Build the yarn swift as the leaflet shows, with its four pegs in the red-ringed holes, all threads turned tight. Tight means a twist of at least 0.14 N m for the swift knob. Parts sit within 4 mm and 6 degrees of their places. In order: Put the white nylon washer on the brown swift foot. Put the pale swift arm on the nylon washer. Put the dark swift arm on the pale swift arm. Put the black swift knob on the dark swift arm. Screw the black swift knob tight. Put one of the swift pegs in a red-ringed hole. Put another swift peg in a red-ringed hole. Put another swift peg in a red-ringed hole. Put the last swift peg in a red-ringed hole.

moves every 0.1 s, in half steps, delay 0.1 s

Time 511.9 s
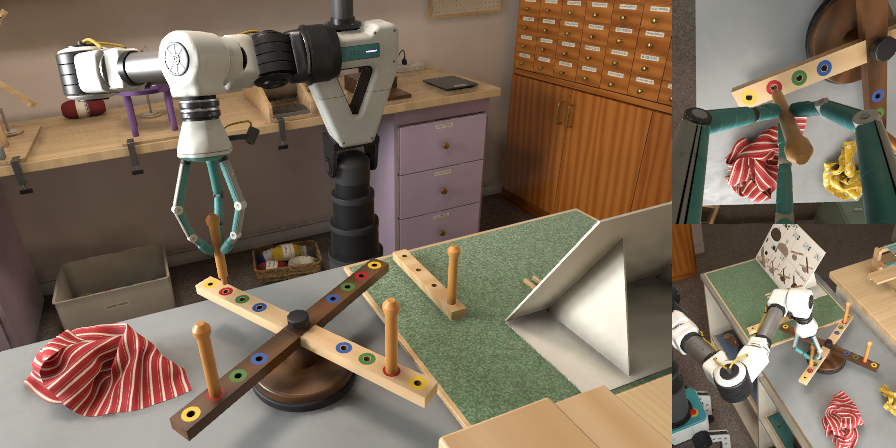C527 R446600435501598480506480402010t500490698i510507699m490507699e378541511

R500510503i479489490m521490491
R500510503
R500510503
R502510504
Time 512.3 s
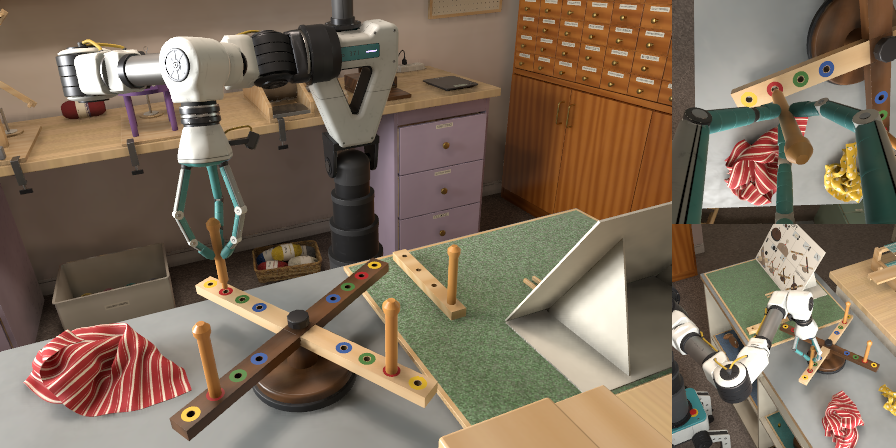C527 R446602435501598480506480402010t500490698i510507699m490507699e378542511

R503510503
R503512503
R502512501
R500512503
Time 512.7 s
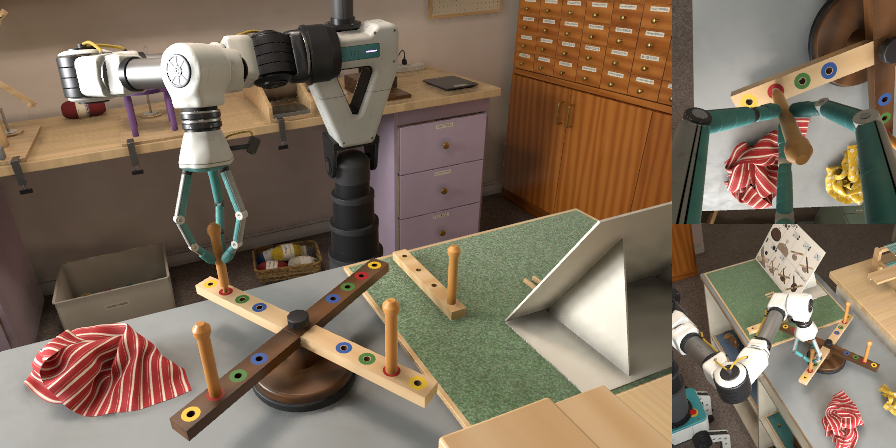C527 R446605435501598480506480402010t500490698i510507699m490507699e378542511

R500512503
R502512504
R503510503
R503506503i478489490m522490490
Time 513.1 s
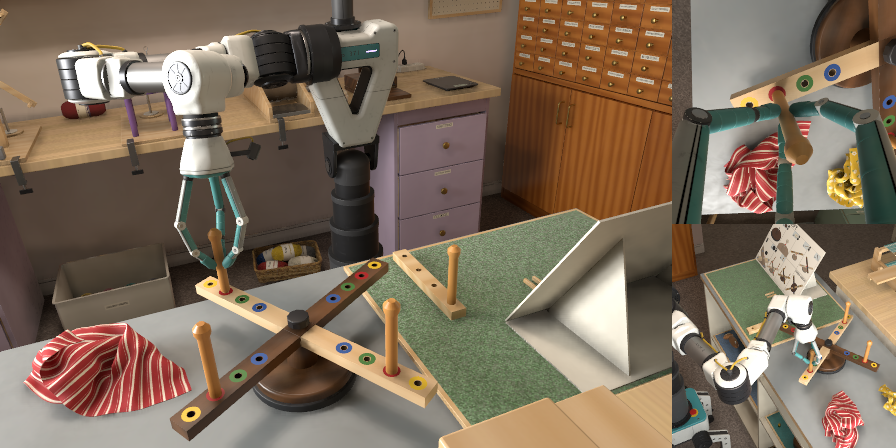C527 R446607435501598480506480402010t500490698i510507699m490507699e378543511

hold
hold
hold
hold
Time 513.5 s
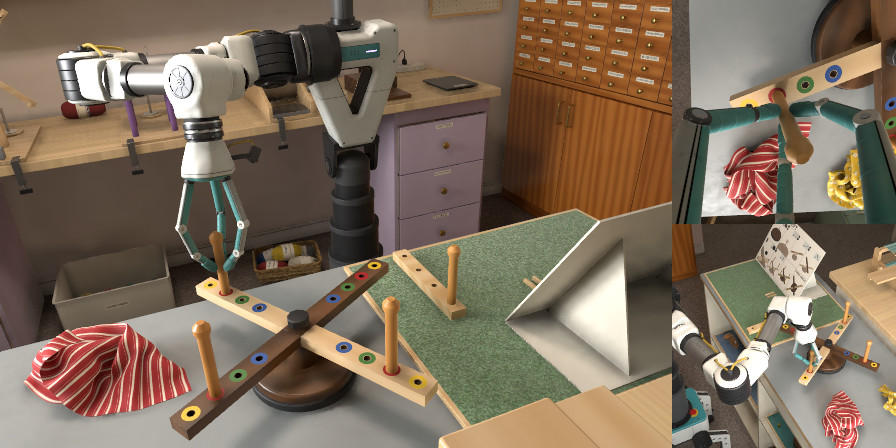C527 R446608435501598480506480402010t500490698i510507699m490507699e378543511

hold
R500498503498502499500t500511496i483491492m517492493
Rt500504499i494497498m506497498
R500496503t500499500i501500500m499500500
R502490504t500499500i501501500m499501500
R502468507t500498500i501501500m499501500
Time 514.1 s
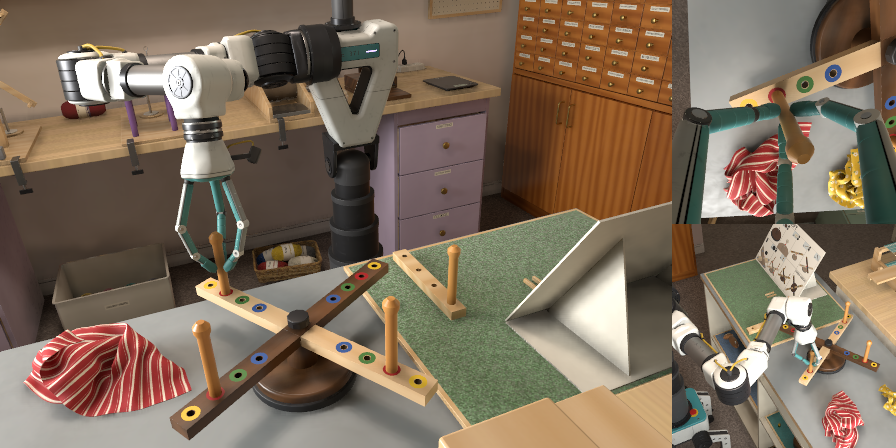C527 R446608435502598479505479402013t500488699i512507699m489508699e377543512

R503440513500498500500t500498500i501501500m498501500
R512406520t500493500i504502500m495502500
R528390526499498502500t500488500i510505500m490505500
R575412526492494504500t500483500i514507500m486507500e523462469
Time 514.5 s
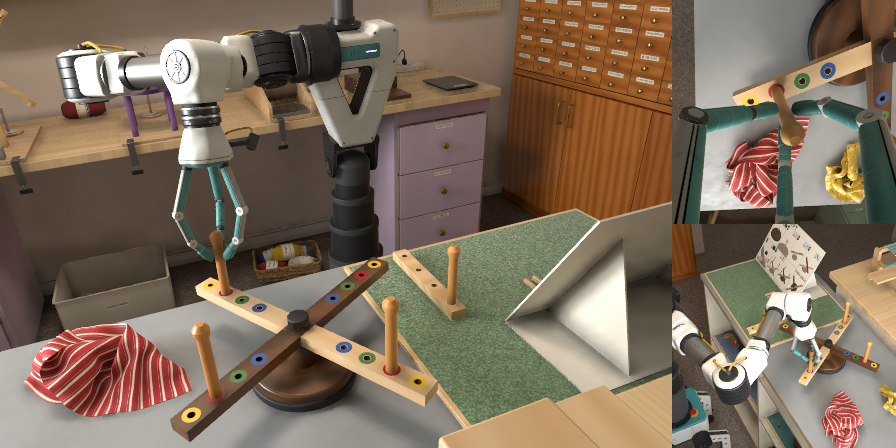C527 R447598436502598479505479402022t500483699i515509699m485510699e378541511

R622450525483488504500t500482500i516509500m484509500e538456451
R657486523479478503500t500482500i516509500m484509500e548456439
R671506522479472501500t500483500i516509500m484509500
R675514520481466498500t500487500
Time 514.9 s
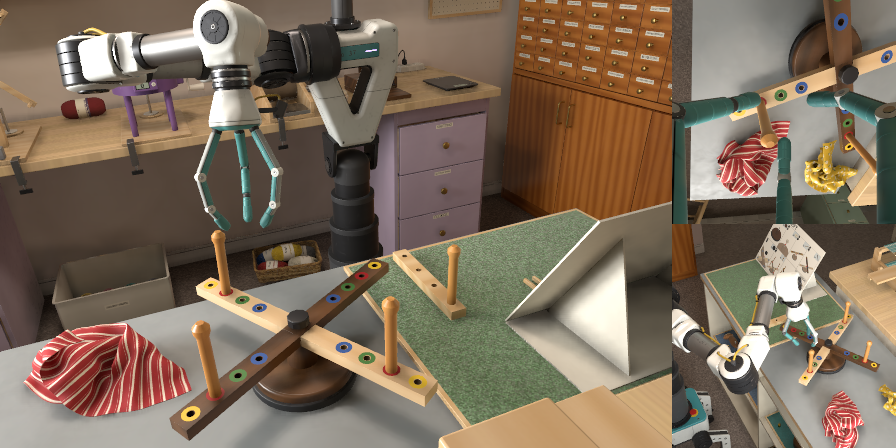C527 R465590439502596471513471405066t500460699i534520699m466520699e386533502

R677518519485464496500
R677520519487462494500e586474424
R677522519488462493500e591474427
R677522519492462494500
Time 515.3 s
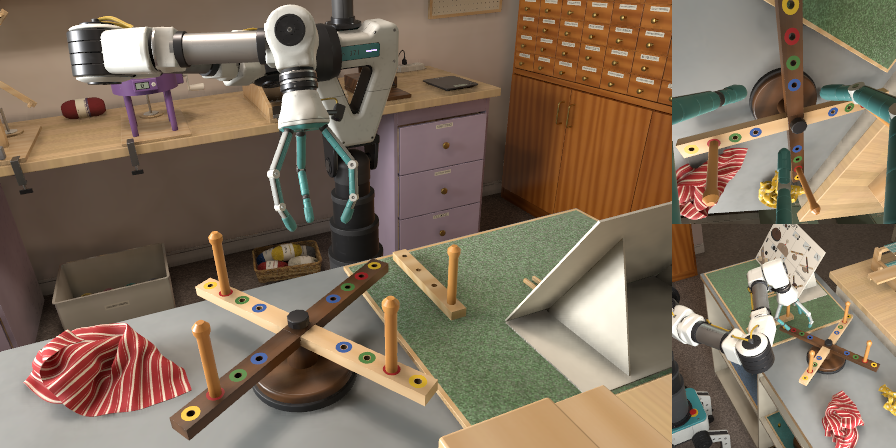C527 R490593441508593464528464411085t500450699i542524699m458525699e396530491

R675522517498462496500
R672522512510466500500
R666524510519468505500
R649524509522476508500e638486446
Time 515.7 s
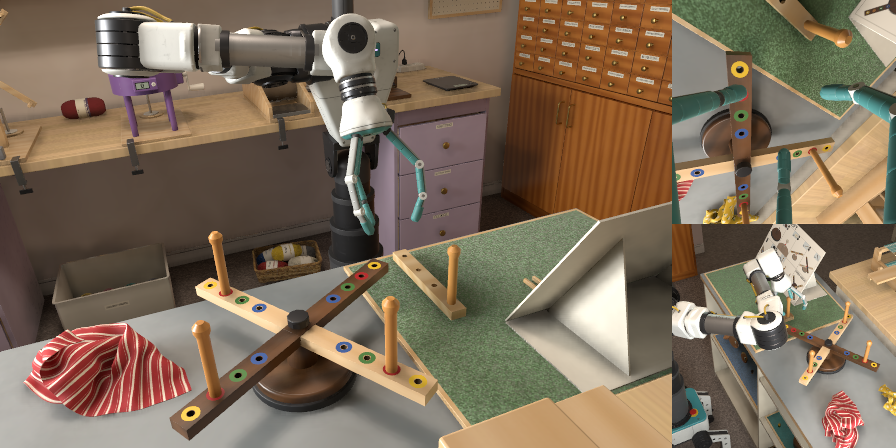C527 R518597443516592466545462419085t500450699i542524699m458525699e416525479

R623524508519484508500
R585524508
R550522508506496502500
R525514505
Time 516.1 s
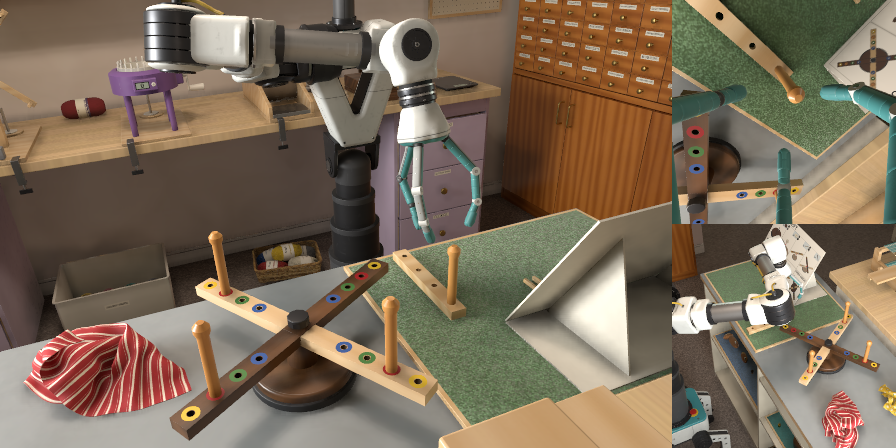C527 R539601445515596478555473421085t500450699i542524699m458525699e437523471

hold
R503502503
hold
hold
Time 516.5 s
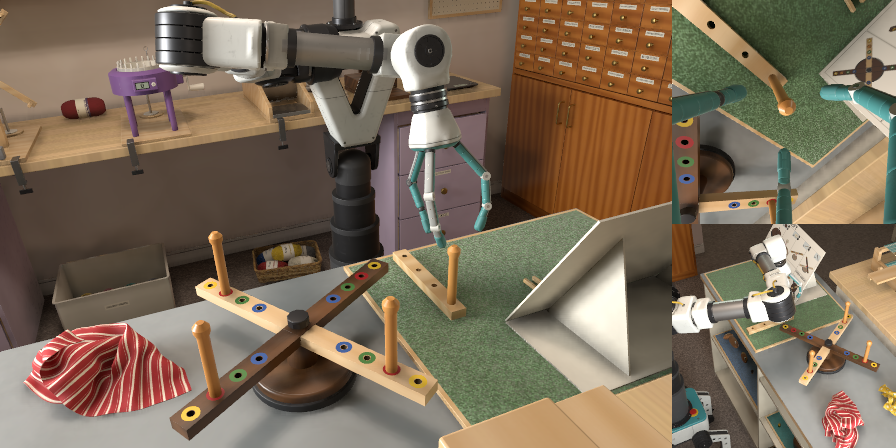C527 R542603445515597479555474421085t500450699i542524699m458525699e440524470

hold
R507528495t500503500i497499500m502498500
R512556489t500509500i493496500m507496500
R513576487t500512500i490494500m510494500
